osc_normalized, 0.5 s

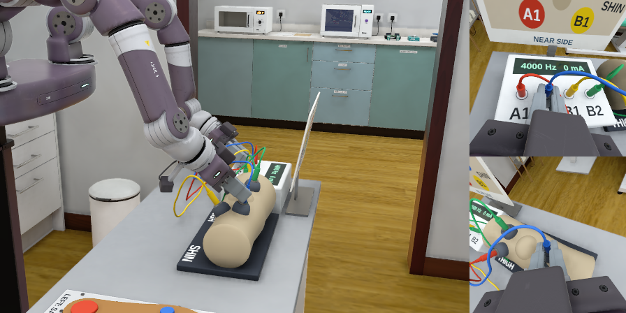R 600 -158 929, 52 50 -69, 57 -81 -15, 11. L 551 206 874, 83 -16 -54, -19 -98 0, 11. Base. Camera 782 -1132 1323, -19 93 -31, 98 20 2

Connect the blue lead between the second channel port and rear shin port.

[-0.004, 0.001, 0.013, 0.000, 0.000, 0.000, 1.00, -0.004, 0.001, 0.014, 0.000, 0.000, 0.000, 1.00, 0.000, 0.000, 0.000]
